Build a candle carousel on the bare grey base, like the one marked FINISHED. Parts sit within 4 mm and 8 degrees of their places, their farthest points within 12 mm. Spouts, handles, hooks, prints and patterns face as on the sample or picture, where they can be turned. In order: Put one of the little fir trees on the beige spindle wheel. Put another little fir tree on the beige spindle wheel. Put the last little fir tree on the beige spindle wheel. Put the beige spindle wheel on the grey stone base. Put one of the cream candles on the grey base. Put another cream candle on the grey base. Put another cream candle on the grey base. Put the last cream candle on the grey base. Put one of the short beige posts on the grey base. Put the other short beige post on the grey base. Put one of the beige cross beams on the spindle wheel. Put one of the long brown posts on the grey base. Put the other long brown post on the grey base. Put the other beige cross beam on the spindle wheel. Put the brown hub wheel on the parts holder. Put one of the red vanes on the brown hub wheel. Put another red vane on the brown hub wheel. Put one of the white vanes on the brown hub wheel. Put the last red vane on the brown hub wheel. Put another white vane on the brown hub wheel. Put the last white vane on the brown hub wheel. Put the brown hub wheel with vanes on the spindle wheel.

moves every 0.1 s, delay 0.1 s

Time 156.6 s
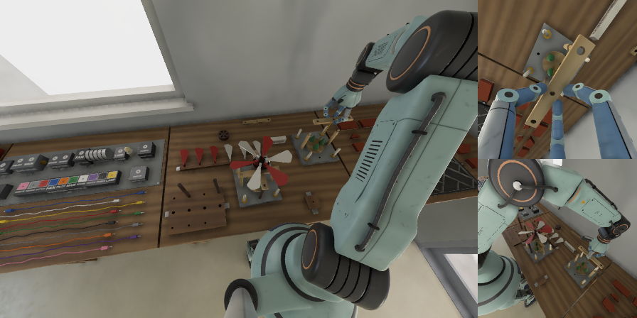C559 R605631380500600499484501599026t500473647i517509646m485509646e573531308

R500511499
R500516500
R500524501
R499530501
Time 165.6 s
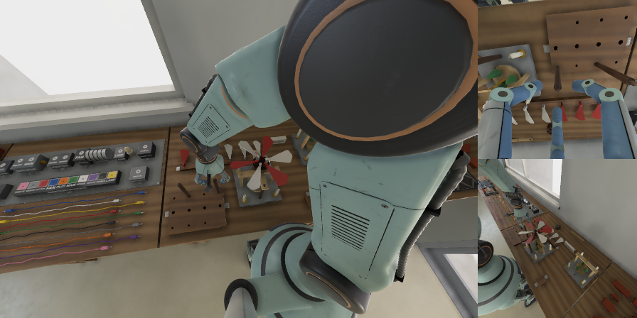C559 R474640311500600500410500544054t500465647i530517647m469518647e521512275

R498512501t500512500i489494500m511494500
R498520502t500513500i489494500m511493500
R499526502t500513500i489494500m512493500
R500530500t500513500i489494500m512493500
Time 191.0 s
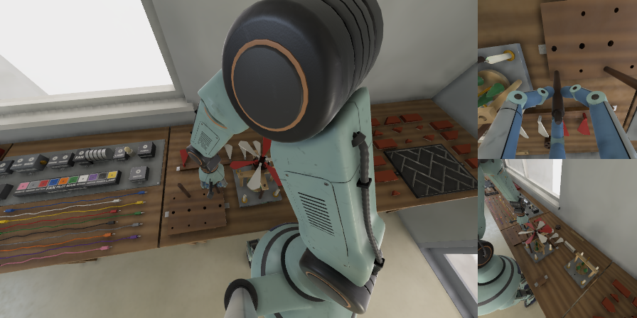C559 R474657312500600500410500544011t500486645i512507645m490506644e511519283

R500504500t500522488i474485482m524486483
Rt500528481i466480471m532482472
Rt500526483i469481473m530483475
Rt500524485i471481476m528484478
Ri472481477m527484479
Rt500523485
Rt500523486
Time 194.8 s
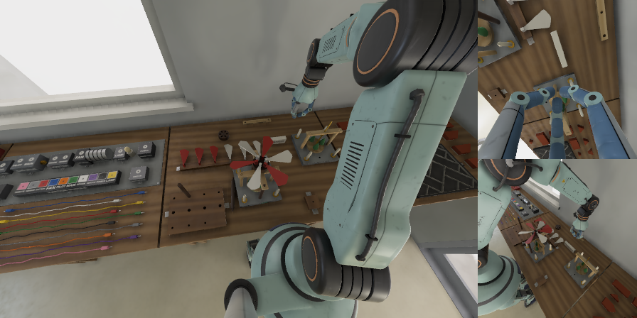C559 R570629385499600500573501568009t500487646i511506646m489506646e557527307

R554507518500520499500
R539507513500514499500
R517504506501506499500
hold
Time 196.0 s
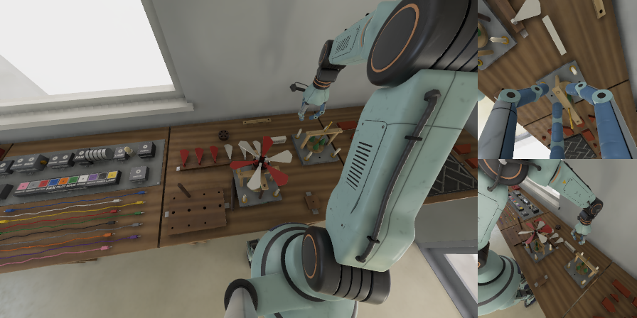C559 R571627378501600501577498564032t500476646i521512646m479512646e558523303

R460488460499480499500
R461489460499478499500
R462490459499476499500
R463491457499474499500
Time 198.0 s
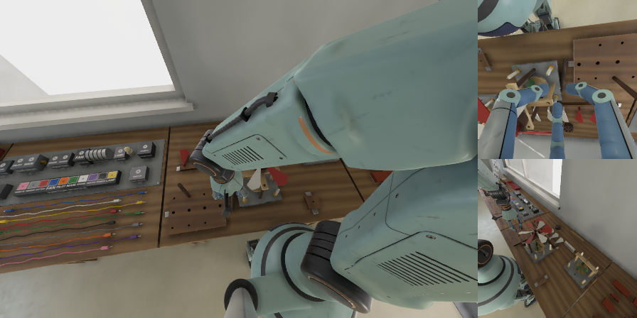C559 R491632294511599505409508541032t500476646i521512646m479512646e537504259

R489557501498479499500
R495558503498481499500
R499557505498484499500
R501551504499488499500
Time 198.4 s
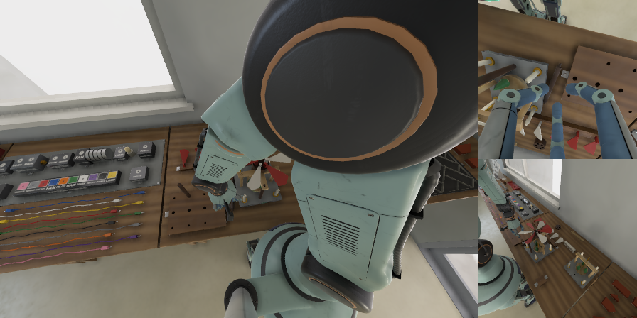C559 R487660295512599505401512510032t500476646i521512646m479512646e511517276

R503545503500490500500
R503532502500494500500
R502519501
R500508501
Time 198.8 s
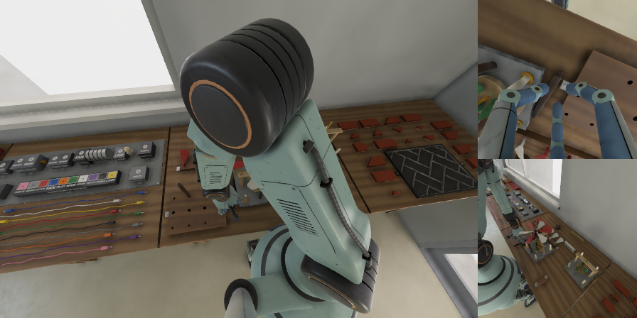C559 R488674295513599505401513500032t500476646i521512646m479512646e501526283

hold
R500500501
hold
R500501500
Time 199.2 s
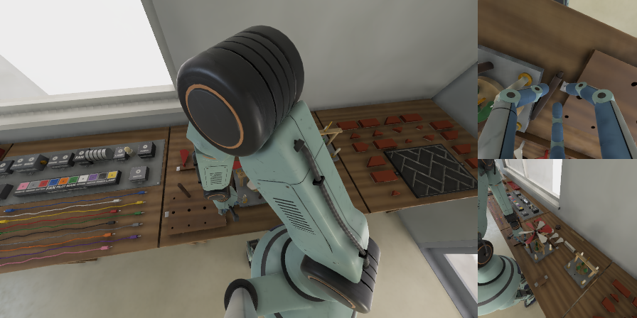C559 R488675296512599505401512500032t500476646i521512646m479512646e499527285

R502505498
R503510497501499500500
R502512499
R501511500
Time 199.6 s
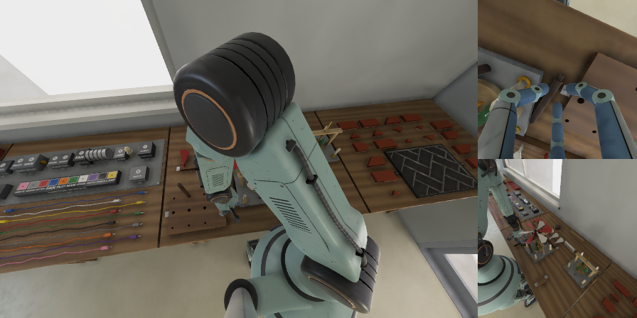C559 R489679295512599506401512499032t500476646i521512646m479512646e497530286

R501509500
R500509500
R500509501
R500509501
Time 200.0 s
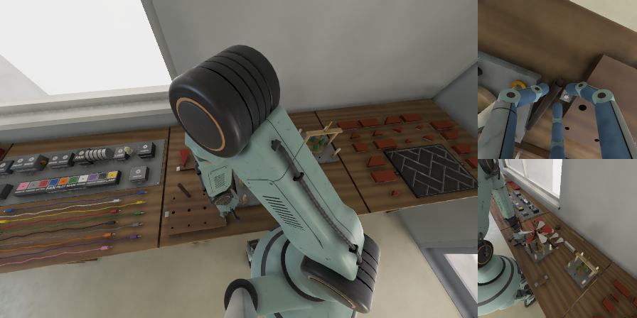C559 R490683295512599506401512499032t500476646i521512646m479512646e494534288

R500505500
R500502500
hold
hold
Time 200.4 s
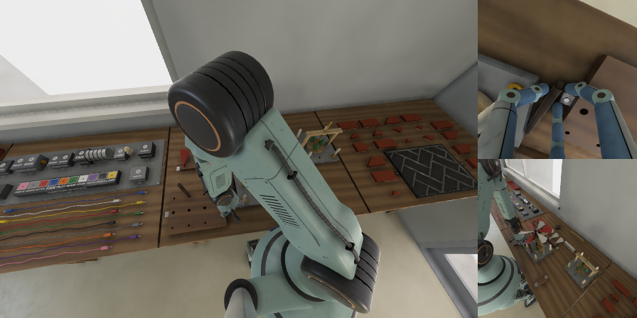C559 R490684295512599506401512499032t500476646i521511646m479512646e493535289

Rt500505500i497499500m504498500
hold
Rt500505500i496499500
Rt500505500i496498500m504498500
Rt500505500m504498500
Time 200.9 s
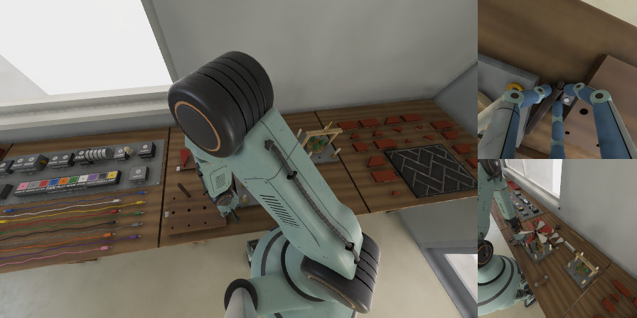C559 R490684295512599506401512499023t500481647i517510646m483510646e493535289

Rt500502500i497498500m504498500
Rt500499500i501500500m504497500
Rm504497500
Rm504497500
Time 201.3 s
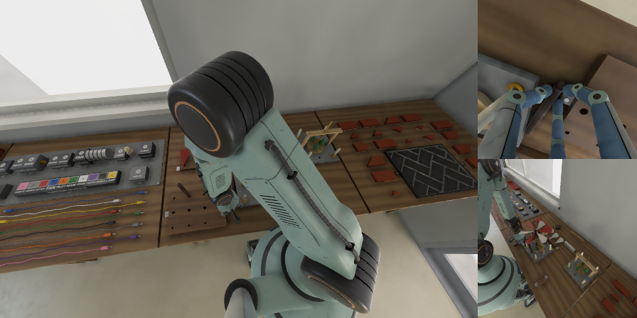C559 R489684295512599506401512499020t500481647i517509646m487508647e493535289

Rm505497499
Rm505496499
Rm505496499
Rm504496500
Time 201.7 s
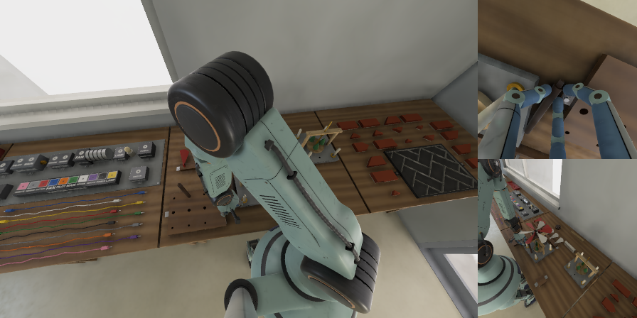C559 R489684295512599506401512499018t500480647i517510646m490507647e493535289

Rm505496499
Rm505496499
Rt500504498i497499499m504496497
Rt500508497i493496497m507494495
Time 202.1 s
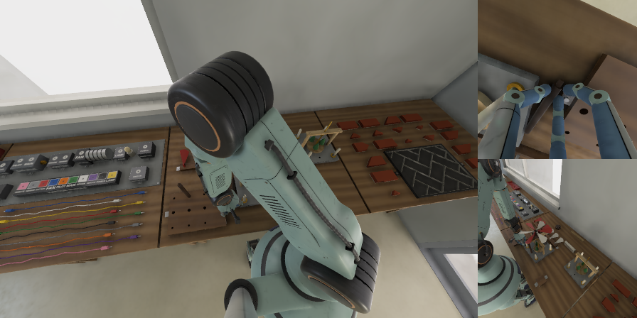C559 R489684295512599506401512499017t500480647i517509646m493506648e493535289

hold
hold
hold
hold
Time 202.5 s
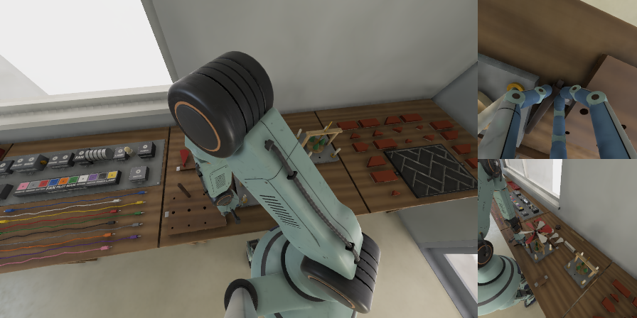C559 R490684295512599506401512499011t500481647i511507644m496506646e493535289

hold
hold
R500501500
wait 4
R499498500
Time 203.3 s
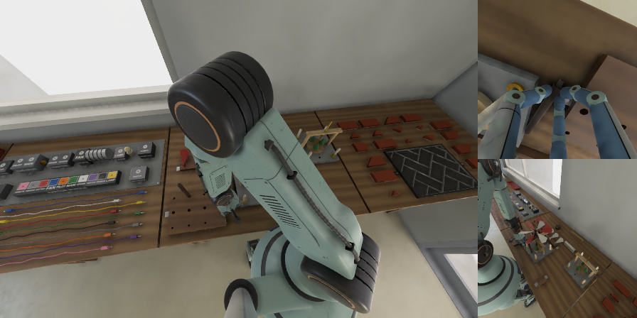C559 R490684295512599506401512499010t500481647i511507644m496506646e493535289

R499495500
R499492500
R498490499
R496487499
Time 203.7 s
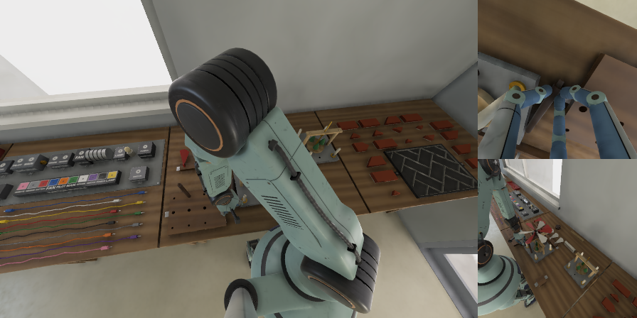C559 R489682295512599506401512499010t500481647i511507644m496506646e495532287

R495484499
R495482499
R495481499
R496480499
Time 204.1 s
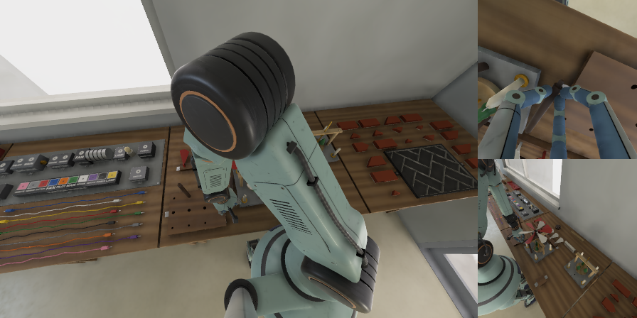C559 R487675295512599506401512499010t500481647i511507644m496507646e499526283

R496478499
R497474499
R497471499
R497471499
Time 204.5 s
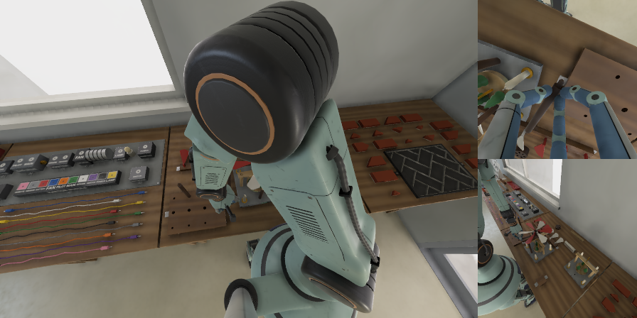C559 R486666294512599507401512499010t500481647i511507644m496507646e505521278

R497472500
R498478500
R499485499t500504499m503496498
Ri498499500
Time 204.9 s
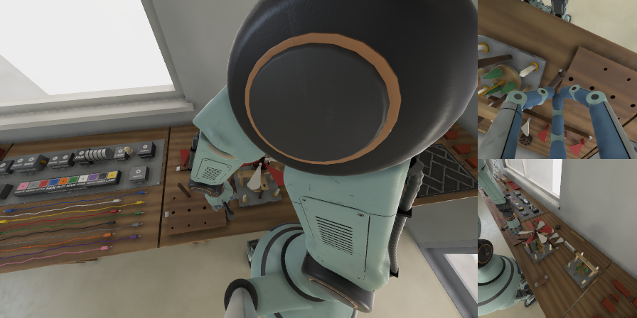C559 R484653294512599507401512499003t500487645i511506644m498501644e514513272

R499498500t500501502i500501503m498501503
Rt500502502
Rt500503501i498500502
Rt500505500i496498500m500500501
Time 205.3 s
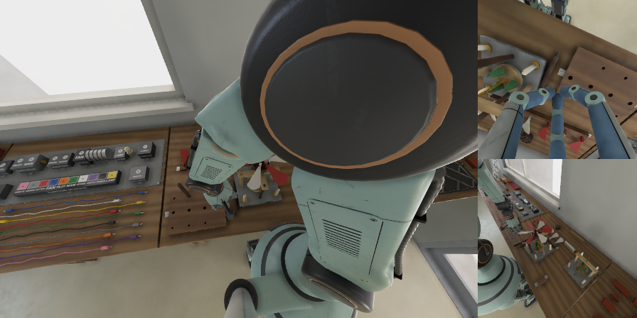C559 R484652294512599507401512499004t500487647i512507646m497502646e515513271

R501501500t500496500i502501500m490505500
R502506500499500500500t500486500i511506500m483509500
R504513499m484509500
R507523497498499500500
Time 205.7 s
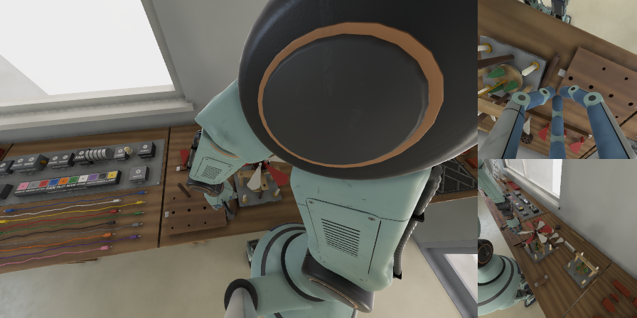C559 R484653294512599506401512499012t500485647i513508647m490506646e514514272

R509531495497498501500i504502500
R510534495497498501500
R511534495497497500500
R509529496498498500500
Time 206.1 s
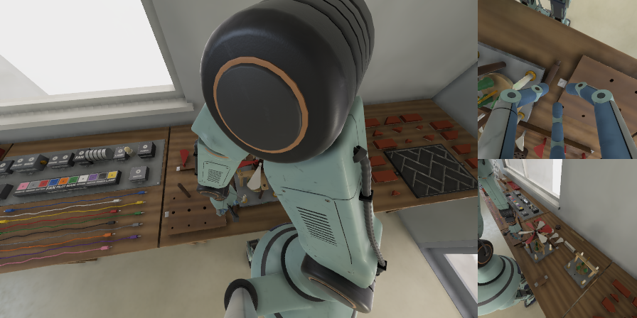C559 R489667292512599502401512496033t500475647i521512647m479512647e504522281

R507524497499499501500
R505519498
R503516499
R502515500
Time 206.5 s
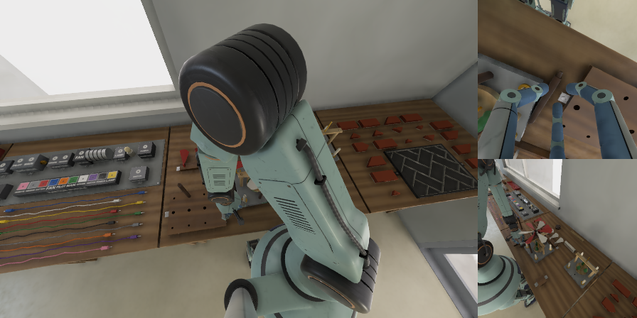C559 R492677290511599500401511494033t500475647i521512647m479512647e498529286

R502515500
R502513501
R501510501
R500506501
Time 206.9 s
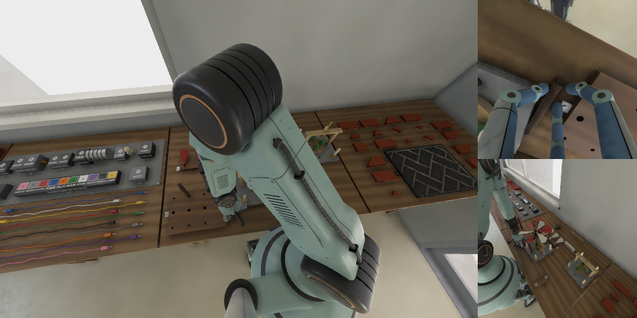C559 R493684290511599500401511494033t500475647i521512647m479512647e495534289

R500502500
R500500500
hold
Rt500506500i495497500m505497500
